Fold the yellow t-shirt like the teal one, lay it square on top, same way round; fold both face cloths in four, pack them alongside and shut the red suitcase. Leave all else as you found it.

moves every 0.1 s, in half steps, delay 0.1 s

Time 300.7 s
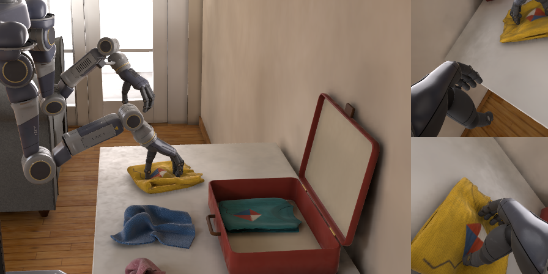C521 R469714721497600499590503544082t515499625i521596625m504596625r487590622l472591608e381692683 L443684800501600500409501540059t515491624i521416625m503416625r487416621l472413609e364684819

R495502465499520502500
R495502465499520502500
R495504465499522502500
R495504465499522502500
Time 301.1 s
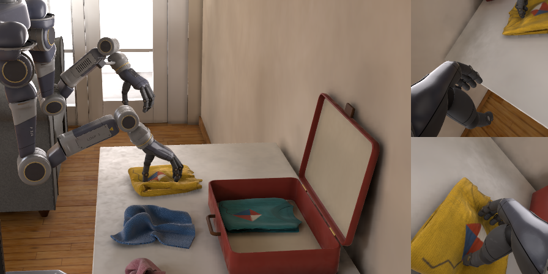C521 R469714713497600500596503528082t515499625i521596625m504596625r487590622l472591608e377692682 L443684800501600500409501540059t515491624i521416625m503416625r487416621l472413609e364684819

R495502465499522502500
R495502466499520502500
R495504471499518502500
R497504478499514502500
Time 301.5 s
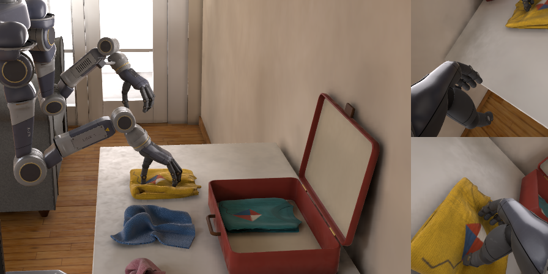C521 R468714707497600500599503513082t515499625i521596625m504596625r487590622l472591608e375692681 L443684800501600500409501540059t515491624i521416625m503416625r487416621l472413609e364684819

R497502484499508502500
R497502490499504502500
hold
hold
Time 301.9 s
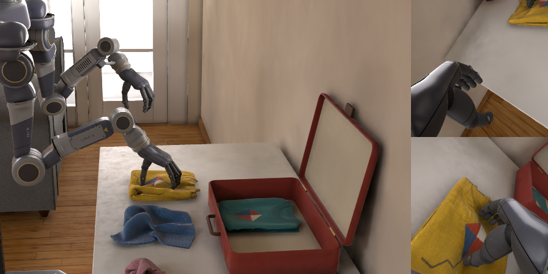C521 R468714704497600500600503508082t515499625i521596625m504596625r487590622l472591608e375692681 L443684800501600500409501540059t515491624i521416625m503416625r487416621l472413609e364684819

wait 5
R498496495
R496486494500498500500t500499499m500500501r500502500l500502500
R493474495501496498500t500498499i500501500m500501500r500505500l500505498
R491464497501494498500t500499500i500501500r500506500l500505498
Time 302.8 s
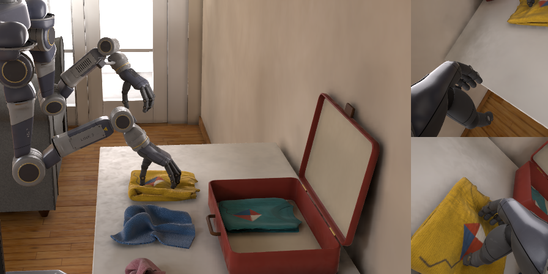C521 R468713704497600500600503509082t515498625i521595625m504596625r487591622l472592608e375692681 L443684800501600500409501540059t515491624i521416625m503416625r487416621l472413609e364684819

R489456494501492498500
R487450494501490498500t500502500i500499500r500499500l500499501
R489452494501490498500t500507500i500497500m500498500r500495500l500496502
R491460495501492498500t500502500i500498500r500499500l500499501
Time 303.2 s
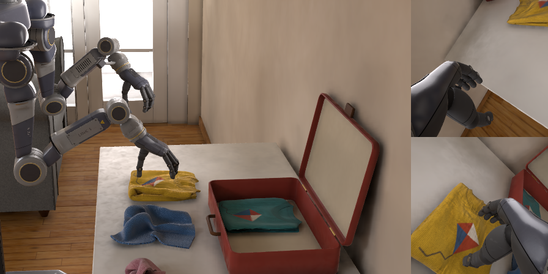C521 R466704703498600500599502515084t515498625i521596625m504597625r487596622l472597606e377692682 L443684799501600500409501540059t515491624i521416625m503416625r487416621l472413609e364684819

R492470497501494498500t500504500i500497500m500497500
R494478498t500498500i500501500m500499500
R496488499500498500500t500498500i500501500
Ri500501500
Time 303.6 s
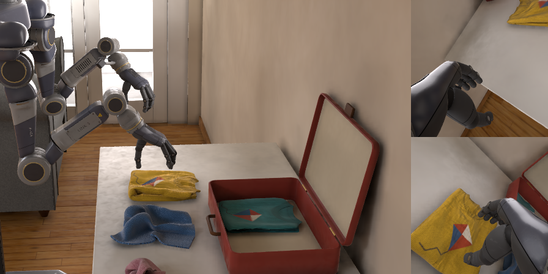C521 R464696702500600500598500519078t515501625i521594625m504594625r487595622l472594607e380692682 L443684799501600500409501540059t515491624i521416625m503416625r487416621l472413609e364684819

hold
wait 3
R500500500
hold
hold
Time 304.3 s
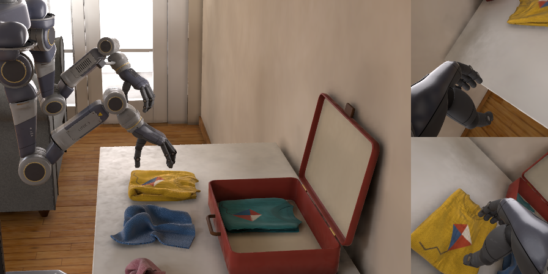C521 R464697703499600500598500520080t515499625i521594625m504594625r487595622l472594607e380692682 L443684799501600500409501540059t515491624i521416625m503416625r487416621l472413609e364684819

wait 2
R497500501 L497500501
R497500503 B500499500
R497500503 L497498503 B501498500
R495498502 L496498505 B501497500
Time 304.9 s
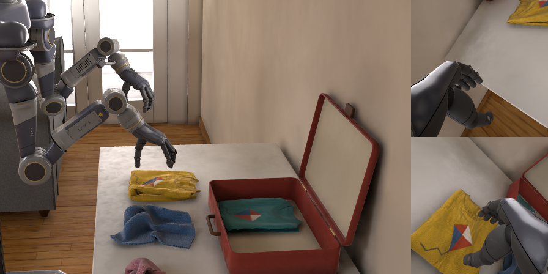C521 R464697703500600500598500520080t515499625i521594625m504594625r487595622l472594607e380692682 L443684800501600500409501540059t515491624i521416625m503416625r487416621l472413609e364684819

R496498505 L496500505 B501496500
R495500509 L494500506 B501495500
R493500508 L493498508 B502495501
R493498508 L495498509 B502494501
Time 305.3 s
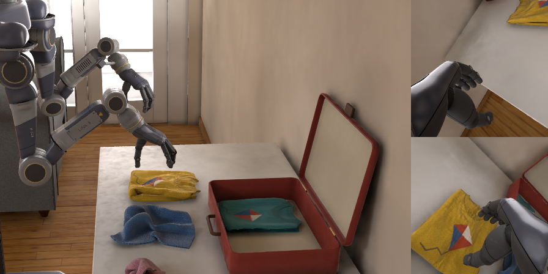C521 R464697703499600500598500520080t515499625i521594625m504594625r487595622l472594607e380692680 L443684800501600500409501540059t515491624i521416625m503416625r487416621l472413609e363684816

R494498511 L496498511 B502494500
R494500513 L494498513 B502493500
R493500514 L491498514 B502492500
R492498516 L493500514 B502491501
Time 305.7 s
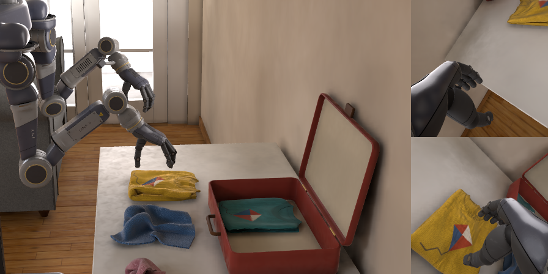C521 R464697703499600500598501520080t515499625i521594625m504594625r487595622l472594607e381692677 L443684800501600500408501540059t515491624i521416625m503416625r487416621l472413609e363684813

R491498514 L492500516e493496508 B503491501
R490498516 L492498518e492494510 B503491500
R492500518 L492498518 B503490500
R491500520 L491500520 B503489501
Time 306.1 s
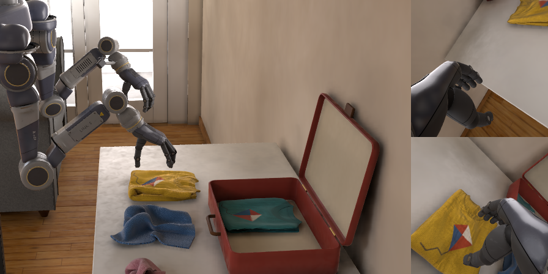C521 R464697703500600500598500520080t515499625i521594625m504594625r487595622l472594607e382692673 L443684800501600500408501540059t515491624i521416625m503416625r487416621l472413609e363684811

R489500519 L489500519 B503489501
R488500521 L489498519 B503488500
R488498523 L490498522 B504488500
R488498521500502500500 L490498524 B504487501
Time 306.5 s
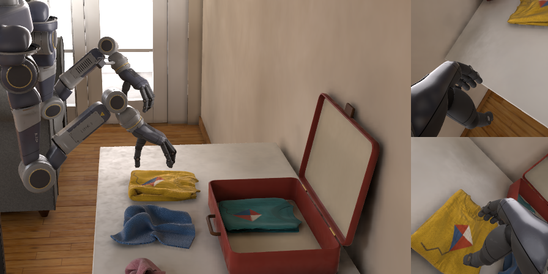C521 R464697703500600500598500520080t515499625i521594625m504594625r487595622l472594607e384692668 L443684800501600500408501540059t515491624i521416625m503416625r487416621l472413609e363684806

R490500524 L490498524 B504487501
R490500524 L490498524 B504486501
R487498525 L487498525 B504486501
R486498527 L486500527 B504485501
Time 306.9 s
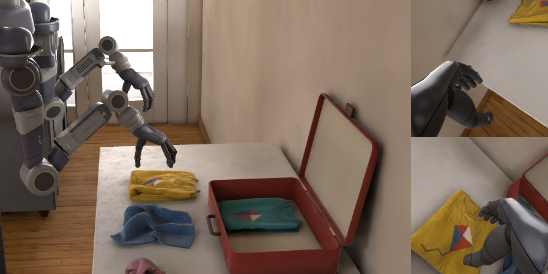C521 R464696704500600500598500519080t515499625i521594625m504594625r487595622l472594607e388692663 L443684801501600500408501540059t515491624i521416625m503416625r487416621l472413609e364683801

R486500527 L487500525 B504485500
R486500527 L489498526500502500500 B504485500
R486500527 L488498528 B505485501
R486500527 L488498530 B505484501
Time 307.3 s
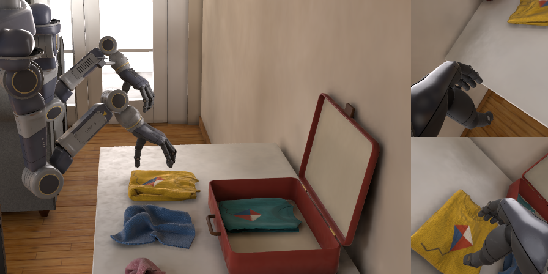C521 R464697704500600500598500520080t515499625i521594625m504594625r487595622l472594607e391692658 L443684800501600500409501540059t515491624i521416625m503416625r487416621l472413609e365682795

R488500528 L488500530 B505484501
R486498529 L486498527e489490513 B504484501
R486498529 L486498529 B504484501
R485498531 L485498531 B505484501
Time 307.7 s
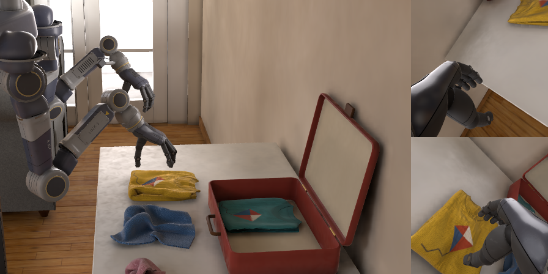C521 R464697704500600500598500520080t515499625i521594625m504594625r487595622l472594607e396691652 L443684801501600500408501540059t515491624i521416625m503416625r487416621l472413609e365680791

R486498529 L488498530 B505484501
R488500530 L490498528 B505483501
R486500529500502500500 L488498530 B505483500
R484498528 L486498529 B505483500
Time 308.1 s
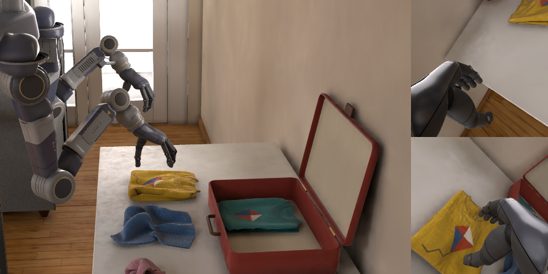C521 R464697704499600500598501520080t515499625i521594625m504594625r487595622l472594607e401691648 L443684801501600499408501540059t515491624i521416625m503416625r487416621l472413609e367679786

R486498529 L486498529 B505484501
R485500531 L486498529 B505484501
R485500531 L488498530 B504484501
R486500529 L488500530500502500500 B504484501
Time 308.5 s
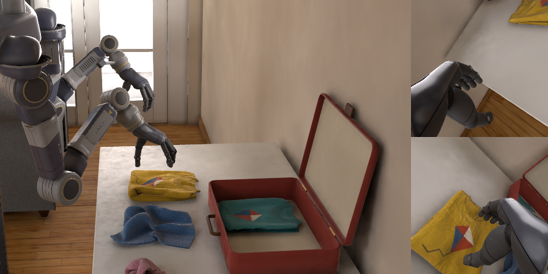C521 R464697704499600500598501519080t515499625i521594625m504594625r487595622l472594607e406690644 L443684801501600499408501540059t515491624i521416625m503416625r487416621l472413609e369677781

R486498527 L486498529 B505484501
R486498527 L486498527 B505484501
R488498528 L488498528 B505484501
R486500527 L488498528 B504484501
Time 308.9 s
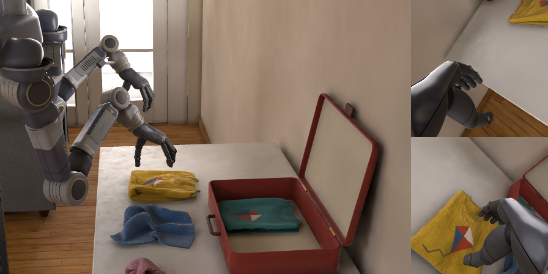C521 R464697704500600500598501520080t515499625i521594625m504594625r487595622l472594607e411689640 L443684801501600499408501540059t515491624i521416625m503416625r487416621l472413609e370675777

R486498527 L488498528e491486514 B504485500
R486498527 L487498525 B504485500
R487498525 L487498525 B505486501
R488500523 L489498526 B504486501
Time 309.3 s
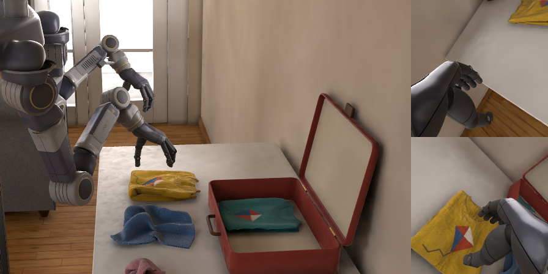C521 R464696704500600500598500520080t515499625i521594625m504594625r487595622l472594607e414688638 L443684801501600499408501540059t515491624i521416625m503416625r487416621l472413609e371673774

R490500524 L490498524 B504487501
R488498523 L490498522 B504487501
R488498521 L488498521 B504487501
R488500521500502500500 L490498522 B503487500
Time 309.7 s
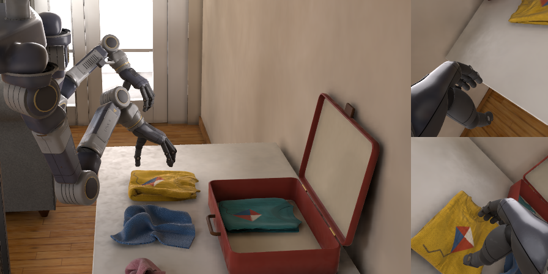C521 R464697705500600500598501520080t515499625i521594625m504594625r487595622l472594607e419687635 L443684802501600499408501540059t515491624i521416625m503416625r487416621l472413609e373671769

R489498519 L491498520 B503488500
R490498518 L492498518502502501500 B503489500
R491498520 L490498518 B503490501
R492500518 L492498518 B503490501
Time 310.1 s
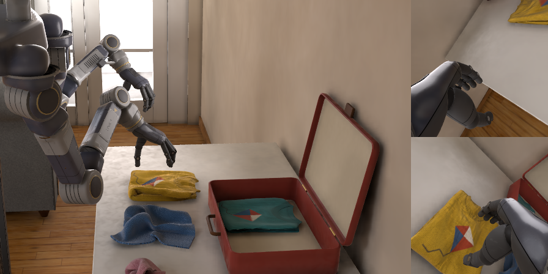C521 R464697705500600500598501519080t515499625i521594625m504594625r487595622l472594607e422685634 L443684801500600500409500541059t515491624i521416625m503416625r487416621l472413609e375669766

R490500516 L492498518 B503490501
R491498514 L493498514 B503491500
R493498514 L492498512 B503492500
R494498513 L492498512 B502492500
